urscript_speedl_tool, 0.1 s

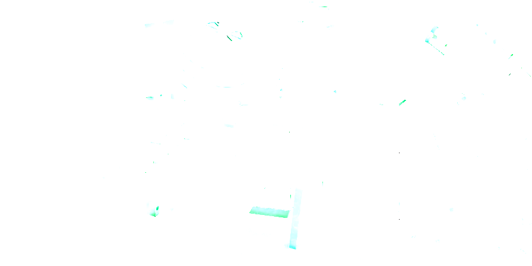R 317 223 1094, 0 100 0, 79 0 62, 128. L 8 251 738, 0 100 0, -41 0 91, 20. Base. Camera 403, 0 36 93, 100 -1 0

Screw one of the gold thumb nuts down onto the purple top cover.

speedl(in_tool([0.000, 0.000, 0.000, 0.00, 0.00, 0.00]), a=5) # right
rq_move(0) # right
speedl(in_tool([-0.046, -0.041, -0.007, 0.01, 0.02, -1.53]), a=5) # left
rq_move(231) # left
set_base([0.000, 0.000, 0.00])
